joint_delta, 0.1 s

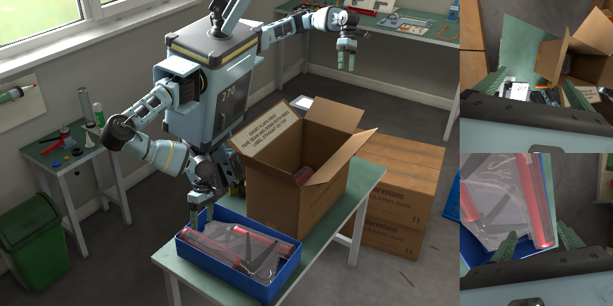R joints 95 94 -124 130 -137 69 53, 253 -489 172, 14 -31 -94, -3 -95 31, 79. L joints 101 81 -74 105 -69 83 23, 423 395 460, 22 -42 -88, -10 -91 41, 110. Torso joints 505. Base. Camera 1005 -1401 1293, -46 68 -57, 84 54 -3

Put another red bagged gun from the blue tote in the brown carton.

R477474485459482459517500 B500500500
